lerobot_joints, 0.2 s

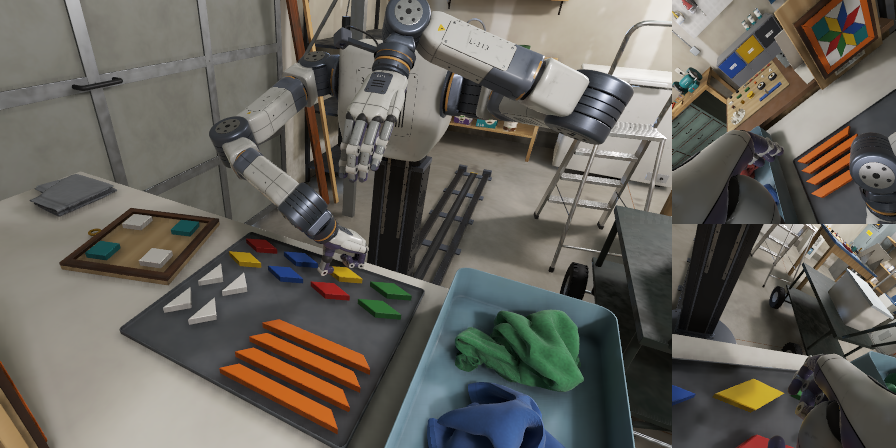R joints 70 11 -85 76 108 -82 -86, 448 52 54, 0 0 -100, -83 55 0, 30, tips 16 16 107, 16 77 107, 6 43 74, -10 40 66, -21 39 59. L joints 101 38 -73 112 72 -98 70, 525 113 360, 0 0 -100, -100 0 0, 96, tips 15 12 123, 21 -106 124, 4 -106 125, -13 -107 122, -28 -104 102. Torso joints 687. Base. Camera 1102 347 608, -77 -37 -52, -45 89 3
{"right_j1.pos": 70.4, "right_j2.pos": 11.4, "right_j3.pos": -84.9, "right_j4.pos": 76.1, "right_j5.pos": 107.9, "right_j6.pos": -82.5, "right_j7.pos": -85.6, "right_grip.pos": 31, "right_thumb_x.pos": 16.5, "right_thumb_y.pos": 15.8, "right_thumb_z.pos": 106.9, "right_index_x.pos": 16.2, "right_index_y.pos": 77.4, "right_index_z.pos": 107.4, "right_middle_x.pos": 6.2, "right_middle_y.pos": 43.3, "right_middle_z.pos": 74.2, "right_ring_x.pos": -10.2, "right_ring_y.pos": 40.2, "right_ring_z.pos": 66.0, "right_little_x.pos": -21.5, "right_little_y.pos": 38.6, "right_little_z.pos": 59.4, "left_j1.pos": 101.5, "left_j2.pos": 38.1, "left_j3.pos": -73.0, "left_j4.pos": 112.3, "left_j5.pos": 71.8, "left_j6.pos": -97.9, "left_j7.pos": 70.0, "left_grip.pos": 100, "left_thumb_x.pos": 15.1, "left_thumb_y.pos": 12.0, "left_thumb_z.pos": 123.1, "left_index_x.pos": 21.1, "left_index_y.pos": -105.7, "left_index_z.pos": 124.2, "left_middle_x.pos": 4.0, "left_middle_y.pos": -106.2, "left_middle_z.pos": 125.3, "left_ring_x.pos": -12.5, "left_ring_y.pos": -106.9, "left_ring_z.pos": 121.5, "left_little_x.pos": -28.1, "left_little_y.pos": -104.4, "left_little_z.pos": 102.2, "t1.pos": 686.5, "forward.pos": 0.0, "left.pos": 0.0, "turn_left.pos": 0.0}

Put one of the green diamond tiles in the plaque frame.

{"right_j1.pos": 70.6, "right_j2.pos": 3.1, "right_j3.pos": -86.3, "right_j4.pos": 70.6, "right_j5.pos": 107.8, "right_j6.pos": -82.8, "right_j7.pos": -87.3, "right_grip.pos": 31, "right_thumb_x.pos": 16.3, "right_thumb_y.pos": 15.4, "right_thumb_z.pos": 107.5, "right_index_x.pos": 16.1, "right_index_y.pos": 76.7, "right_index_z.pos": 107.7, "right_middle_x.pos": 6.2, "right_middle_y.pos": 43.2, "right_middle_z.pos": 74.2, "right_ring_x.pos": -10.3, "right_ring_y.pos": 40.3, "right_ring_z.pos": 66.0, "right_little_x.pos": -21.3, "right_little_y.pos": 38.6, "right_little_z.pos": 59.4, "left_j1.pos": 101.6, "left_j2.pos": 38.1, "left_j3.pos": -72.9, "left_j4.pos": 112.2, "left_j5.pos": 71.9, "left_j6.pos": -97.9, "left_j7.pos": 69.9, "left_grip.pos": 100, "left_thumb_x.pos": 15.1, "left_thumb_y.pos": 12.0, "left_thumb_z.pos": 123.1, "left_index_x.pos": 21.1, "left_index_y.pos": -105.7, "left_index_z.pos": 124.2, "left_middle_x.pos": 4.0, "left_middle_y.pos": -106.2, "left_middle_z.pos": 125.3, "left_ring_x.pos": -12.5, "left_ring_y.pos": -106.9, "left_ring_z.pos": 121.5, "left_little_x.pos": -28.1, "left_little_y.pos": -104.4, "left_little_z.pos": 102.2, "t1.pos": 685.2, "forward.pos": 0.1, "left.pos": 0.0, "turn_left.pos": 0.0}
